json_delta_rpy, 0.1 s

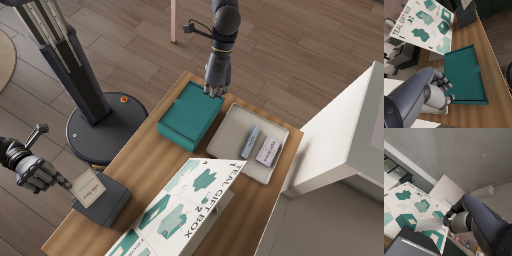R 499 -293 1013, 92 20 -34, 33 7 94, 0, tips 15 42 124, 17 52 126, 6 45 63, -10 43 56, -22 41 51. L 545 212 1004, -11 15 -98, -59 78 19, 16, tips 15 -32 124, 21 -62 125, 4 -62 125, -13 -63 122, -27 -65 109. Base. Camera 789 -202 1632, -25 37 -89, 73 68 8

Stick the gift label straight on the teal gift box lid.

{"right": {"position": {"x": 0.1, "y": 3.5, "z": 0.4}, "index": {"index_x": 0.9, "index_y": -2.1, "index_z": -1.3}, "middle": {"middle_x": 0.0, "middle_y": 0.0, "middle_z": 1.0}, "little": {"little_x": 0.0, "little_y": 0.0, "little_z": 1.0}}, "left": {"grip": 0.17}}
